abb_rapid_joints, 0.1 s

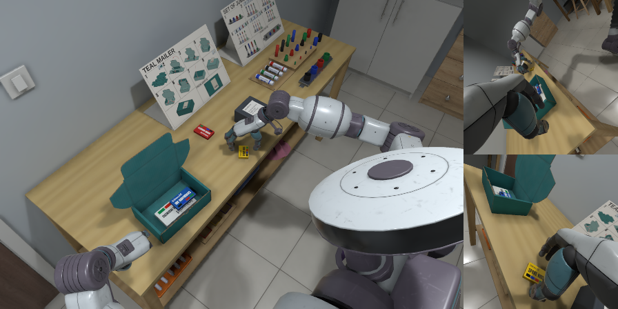R joints 34 61 -13 108 70 -60 -14, 641 -402 830, 0 0 -100, 82 57 0, 74, tips 21 11 153, 30 105 155, 6 105 154. L joints 48 41 -8 123 79 -92 -59, 593 216 971, 35 -4 -94, 10 100 0, 30, tips 21 -33 153, 30 -83 154, 5 -83 154. Torso joints 453. Base. Camera 155 358 1920, 36 -50 -79, -80 -61 2
T_ROB_R: MoveAbsJ [34.4,60.8,-13.1,108.3,70.2,-59.8,-14.4], vmax, fine, tool0;
T_ROB_R: g_MoveTo 74.1;
T_ROB_R: Set_thumb [21.2,10.8,153.2];
T_ROB_R: Set_index [30.0,105.3,154.7];
T_ROB_R: Set_middle [5.8,105.3,154.3];
T_ROB_L: MoveAbsJ [47.6,40.6,-8.4,123.4,79.2,-92.4,-59.0], vmax, fine, tool0;
T_ROB_L: g_MoveTo 29.7;
T_ROB_L: Set_thumb [21.3,-33.1,153.2];
T_ROB_L: Set_index [29.8,-83.0,154.4];
T_ROB_L: Set_middle [5.4,-83.4,154.3];
Set_torso [453.4];
Set_base [0.0,0.0,0.0];

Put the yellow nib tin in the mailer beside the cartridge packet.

T_ROB_R: MoveAbsJ [34.3,60.7,-13.2,108.4,69.8,-59.7,-14.2], vmax, fine, tool0;
T_ROB_R: g_MoveTo 74.2;
T_ROB_R: Set_thumb [21.3,10.4,153.3];
T_ROB_R: Set_index [30.0,105.5,154.7];
T_ROB_R: Set_middle [5.8,105.5,154.3];
T_ROB_L: Set_thumb [20.9,-33.4,153.0];
T_ROB_L: Set_index [30.1,-83.8,154.6];
T_ROB_L: Set_middle [6.2,-84.0,154.8];
Set_base [0.1,0.0,0.0];
